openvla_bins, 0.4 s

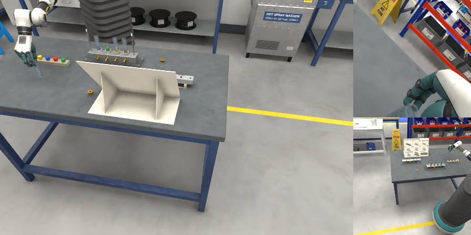R -747 -288 1258, -1 70 71, 0 71 -70, 18, tips 15 30 124, 24 64 125, 6 64 125, -10 40 59, -21 40 53. Base. Camera 1663, 1 -70 -71

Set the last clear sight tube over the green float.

131 125 129 128 128 128 10 128 129 128 127 127 128 128 128 128 128 128 128 127 129 126 128 128 128
